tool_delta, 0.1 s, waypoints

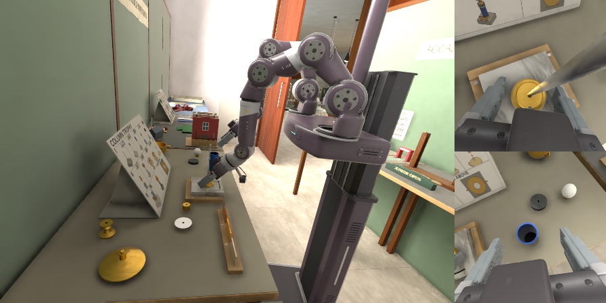R 11 325 1086, -65 75 9, 13 0 99, 94. L -39 428 838, -59 76 27, 41 0 91, 78. Base. Camera 484, 4 33 94, 99 -11 0

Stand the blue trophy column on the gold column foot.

R497500503500499500500 L501499495500500500500 B500500500
